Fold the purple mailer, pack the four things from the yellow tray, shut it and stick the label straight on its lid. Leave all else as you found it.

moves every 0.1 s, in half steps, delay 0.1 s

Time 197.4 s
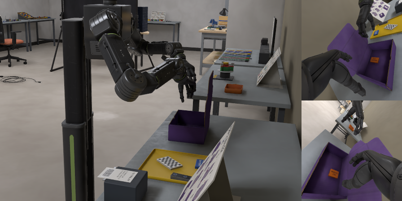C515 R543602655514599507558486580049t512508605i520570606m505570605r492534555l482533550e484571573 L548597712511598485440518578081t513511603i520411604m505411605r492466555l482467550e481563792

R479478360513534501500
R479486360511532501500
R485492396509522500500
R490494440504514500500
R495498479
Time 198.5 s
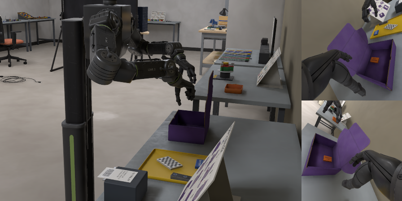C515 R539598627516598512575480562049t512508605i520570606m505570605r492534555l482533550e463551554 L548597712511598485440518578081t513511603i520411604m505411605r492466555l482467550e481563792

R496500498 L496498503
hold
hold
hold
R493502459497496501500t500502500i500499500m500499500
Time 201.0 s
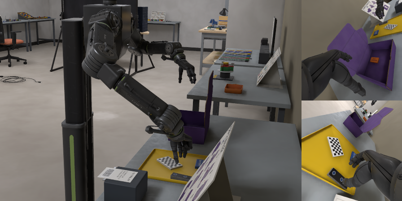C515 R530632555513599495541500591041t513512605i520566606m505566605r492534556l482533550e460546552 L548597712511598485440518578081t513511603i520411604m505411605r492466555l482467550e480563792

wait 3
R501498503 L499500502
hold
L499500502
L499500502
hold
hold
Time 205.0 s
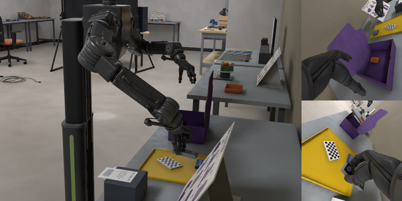C515 R530623558513599496546498589023t513522604i520558605m506557605r492533550l482533545e457538550 L548597712511598485440518578081t513511603i520411604m505411605r492466555l482467550e481563792

R511414593517526498500
R512430607516524500500
R513444617514520499500
R513456621514518499500
R514464624513518498500
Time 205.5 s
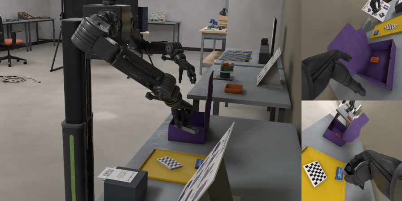C515 R533606577513599504561489579023t513522604i520558605m506557605r492534548l482534544e453524548 L548597712511598485440518578081t513511603i520411604m505411605r492466555l482467550e481563792

R515472627513516498500
R515478630510516499500
R515482630510514499500
R515484630510514499500e533578514
R516488628508514498500e539592521
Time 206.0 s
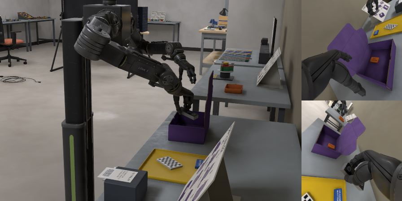C515 R536600603514599509569484570023t513522604i520558605m506557605r492534548l482534544e455531548 L548597712511598485440518578081t513511603i520411604m505411605r492466555l482467550e481563792

R516490628508514498500e543604530
R514492604506512497500e537592532
R508494564
hold
hold
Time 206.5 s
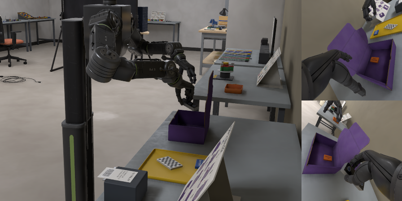C515 R539599626516598513575480563023t513522604i520558605m506557605r492534548l482534544e463550554 L548597712511598485440518578081t513511603i520411604m505411605r492466555l482467550e481563792

hold
hold
hold
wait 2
R496500500
hold
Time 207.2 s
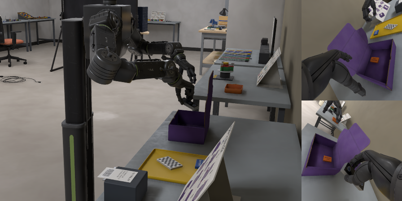C515 R540599627516598513575479563023t513522604i520558605m506557605r492534548l482534544e463550554 L548597712511598485440518578081t513511603i520411604m505411605r492466555l482467550e481563792

hold
hold
B500501499
B497509492
B492524480
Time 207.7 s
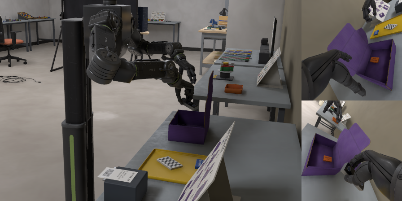C515 R539599627516598513575479562023t513522604i520558605m506557605r492534548l482534544e463550554 L548597712511598485440518578081t513511603i520411604m505411605r492466555l482467550e481563792

B488538467
B486546460
B486546461
B488537469
B493521482
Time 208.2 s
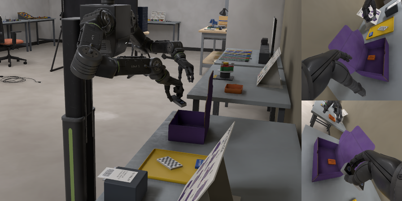C515 R528598638518598510582479553023t513522604i520558605m506557605r492534548l482534544e446551571 L547597722509598484450519585081t513511603i520411604m505411605r492466555l482467550e489563807

Rt502517495m499491496r500501499l500501499
hold
hold
hold
Rr499501499
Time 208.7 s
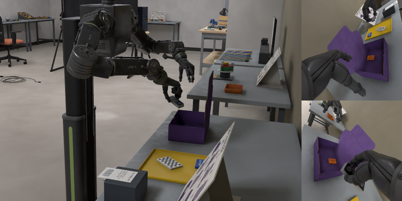C515 R527599637518598511583479551023t514522604i520558605m505557605r492535547l482535543e441550576 L548597720508598484452518586081t513511603i520411604m505411605r492466555l482467550e492564810

hold
hold
hold
hold
hold
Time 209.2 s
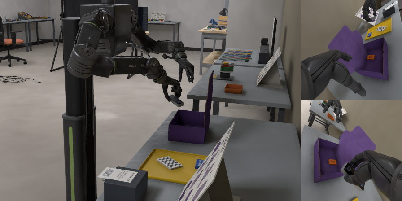C515 R527599638518598511583479552023t514522604i520558605m505557605r491536547l482535543e441550576 L548597721508598484452518586081t513511603i520411604m505411605r492466555l482467550e492563810

hold
hold
R517502528496486500500
R535506552490472501500
R548512570486460501500
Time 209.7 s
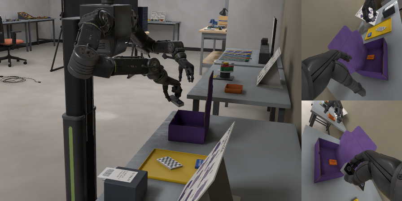C515 R528599640518598510581480555023t514522604i520558605m505557605r491536547l482535543e442551577 L547597721509598484452518586081t513511603i520411604m505411605r492466555l482467550e492563810

R548518570484456500500
R542524564486456501500
R537532557487456499500
R529540550487456499500
R524548543485456498500
